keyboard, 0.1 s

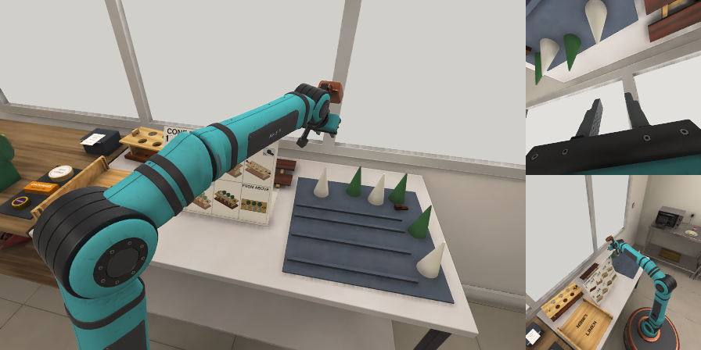R 210 441 804, 40 70 59, -86 6 50, 38. Camera 700, 0 61 79, 100 -1 0

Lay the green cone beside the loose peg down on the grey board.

> d22 f1 s8 i2 l1
